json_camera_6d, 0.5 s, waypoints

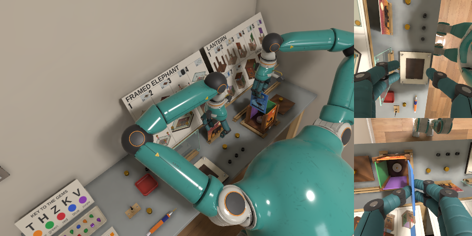R 356 -104 1056, 4 72 69, -75 48 -45, 0, tips 0 -8 143, 12 6 146, -12 6 146. L 151 47 946, 12 67 73, 66 50 -56, 45, tips 0 31 145, 12 -31 146, -12 -31 147. Base. Camera 975, -12 -67 -73
{"right": {"position": [0.356, -0.104, 1.056], "rotation": [0.661, 0.501, -0.559, -0.750, 0.482, -0.454], "gripper": 0.000, "thumb": [0.000, -0.008, 0.143], "index": [0.012, 0.006, 0.146], "middle": [-0.012, 0.006, 0.146]}, "left": {"position": [0.151, 0.047, 0.946], "rotation": [0.744, -0.552, 0.375, 0.656, 0.501, -0.565], "gripper": 0.045, "thumb": [0.000, 0.031, 0.145], "index": [0.012, -0.031, 0.146], "middle": [-0.012, -0.031, 0.147]}, "base": [0.000, 0.000, 0.000]}

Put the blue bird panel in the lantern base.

{"right": {"position": [0.358, -0.098, 1.064], "rotation": [0.662, 0.503, -0.555, -0.749, 0.476, -0.461], "gripper": 0.000, "thumb": [0.000, 0.019, 0.126], "index": [0.012, -0.017, 0.132], "middle": [-0.012, -0.017, 0.132]}, "left": {"position": [0.151, 0.046, 0.946], "rotation": [0.744, -0.552, 0.376, 0.656, 0.501, -0.565], "gripper": 0.045, "thumb": [0.000, 0.031, 0.145], "index": [0.012, -0.031, 0.146], "middle": [-0.012, -0.032, 0.146]}, "base": [0.000, 0.000, 0.000]}
